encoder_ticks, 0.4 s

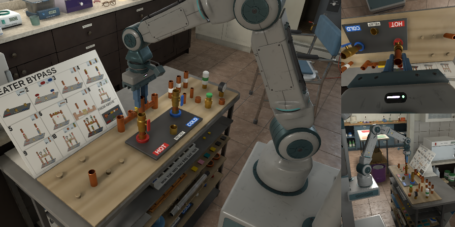R joints -25 20 -21 101 8 61 8, 534 71 185, 0 0 -100, 11 99 0, 22. Torso joints 430. Base. Camera 55 705 696, 41 -71 -58, -86 -51 2
1758,2270,1807,3198,2139,2742,2134,22,430,0,0,2048

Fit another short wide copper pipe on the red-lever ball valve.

1758,2273,1808,3208,2141,2724,2133,0,430,0,0,2048
